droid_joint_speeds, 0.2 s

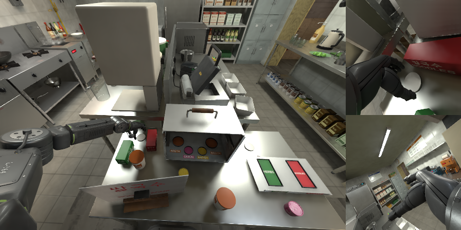R joints 16 108 23 132 41 -67 146, 464 -338 678, 95 27 -14, 30 -89 35, 81, tips 13 -10 103, 18 89 104, 3 90 105, -11 90 102, -24 88 86. L joints 70 44 -104 74 80 -23 5, 597 232 43, 0 0 -100, -86 51 0, 65, tips 13 0 105, 18 -78 105, 3 -78 105, -10 -79 102, -22 -77 91. Torso joints 757. Base. Camera 135 4 671, 72 4 -70, 5 -100 0

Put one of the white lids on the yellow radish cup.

[0.00, 0.00, 0.00, 0.00, 0.00, 0.00, 0.00, 0.00, 0.000, 0.000, 0.000, 0.000, 0.000, 0.000, 0.000, 0.000, 0.000, 0.000, 0.000, 0.000, 0.000, 0.000, 0.000, -0.09, -0.07, 0.01, -0.13, 0.05, 0.07, -0.08, 0.19, 0.000, 0.000, 0.000, 0.000, 0.000, 0.000, 0.000, 0.000, 0.000, 0.000, 0.000, 0.000, 0.000, 0.000, 0.000, 0.000, 0.000, 0.000, 0.00]
